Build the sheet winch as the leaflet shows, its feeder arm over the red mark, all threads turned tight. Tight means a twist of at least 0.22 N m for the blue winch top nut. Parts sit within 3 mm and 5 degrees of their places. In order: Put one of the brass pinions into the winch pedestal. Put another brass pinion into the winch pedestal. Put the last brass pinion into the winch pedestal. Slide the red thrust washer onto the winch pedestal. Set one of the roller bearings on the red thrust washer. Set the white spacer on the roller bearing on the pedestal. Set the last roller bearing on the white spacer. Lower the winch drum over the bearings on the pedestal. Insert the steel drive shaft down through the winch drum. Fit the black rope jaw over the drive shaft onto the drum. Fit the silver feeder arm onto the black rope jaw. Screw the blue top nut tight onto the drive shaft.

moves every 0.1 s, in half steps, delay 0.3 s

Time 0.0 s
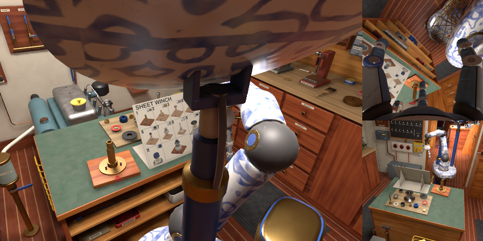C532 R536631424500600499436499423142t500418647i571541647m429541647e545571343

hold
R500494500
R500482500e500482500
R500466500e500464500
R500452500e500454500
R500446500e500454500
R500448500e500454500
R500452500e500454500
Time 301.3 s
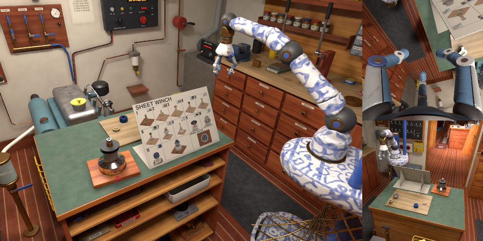C532 R558615561500600501405500531065t500459646i535520647m465520647e618575517

B491473518
B491477515
B493481512
B495486509
R490500508 B497491506
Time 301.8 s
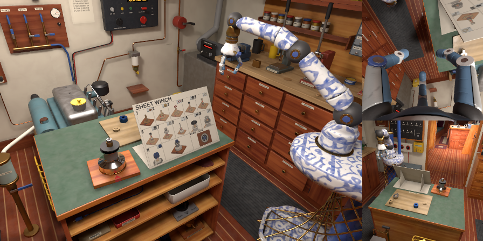C532 R564615563499600501403499523065t500459646i535520647m465520647e628575524

hold
B502497502
B506495502
B511489505
B516485507
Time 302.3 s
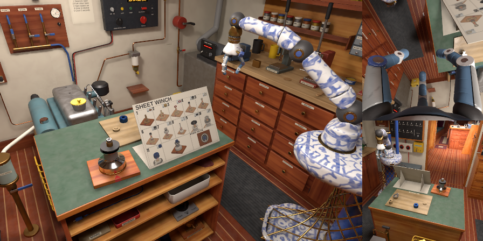C532 R567615564499600501402499520065t500459646i535520647m465520647e632576527

B521480509
B526476510
B530472512
B534469514
B537466516
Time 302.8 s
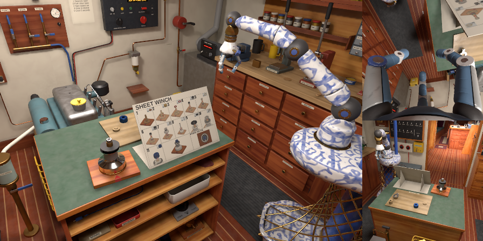C532 R562615569499600501402499518065t500459646i535520647m465520647e628576534

B540464517
B543461518
R520492497 B549459522
R544482486 B547458520
R526498493 B546457519
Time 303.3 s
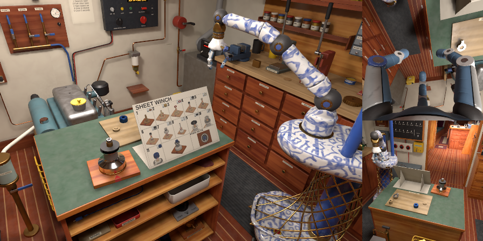C532 R547616586500600501401500513065t500459646i535520647m465520647e618574552

R507510501498500499500 B546457518
B546457518
B545458518
B544460518
B542462517
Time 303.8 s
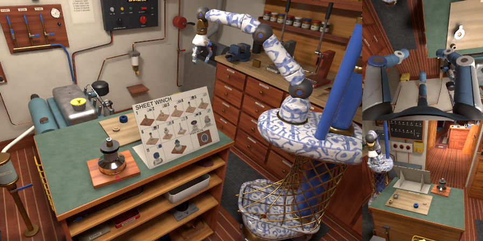C532 R527615604500600501400500506065t500459646i535520647m465520647e606567573

B540462517
R507504501 B536464516
B532466515
B528470514
B524474512
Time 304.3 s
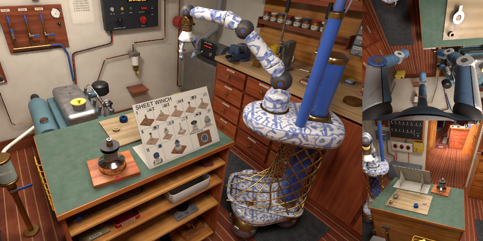C532 R508615621500600500400500500065t500459646i535520647m465520647e587567595

B519479510
B515483508
B511488505
B508493503
hold
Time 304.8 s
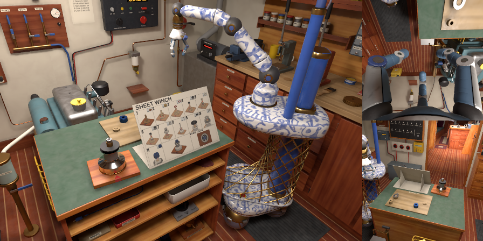C532 R496615632500600500400500495065t500459646i535520647m465520647e575568609

hold
hold
hold
hold
hold
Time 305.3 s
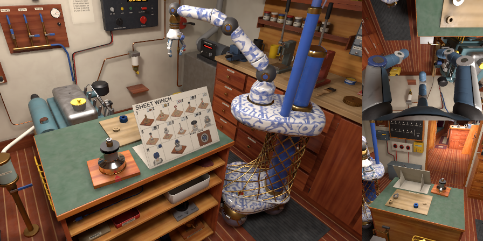C532 R492615633500600501400500494065t500459646i535520647m465520647e571568612

hold
hold
R503508494
R501518486
R499532472
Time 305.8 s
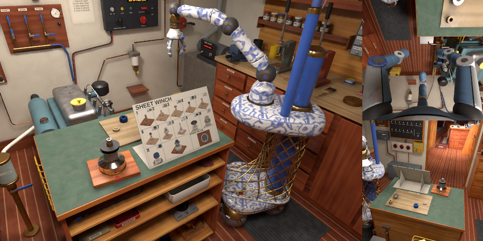C532 R492615634500600500400500494065t500459646i535520647m465520647e571568612

R495544459
R490560441
R487570431
R484578426
R484580423
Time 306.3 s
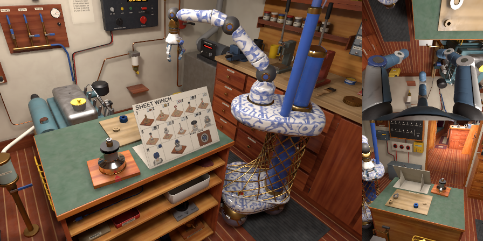C532 R490622627500600501400500494065t500459646i535520647m465520647e572567609

R484582423499500501500
R487582423
R485582424
R484582426
R485584427
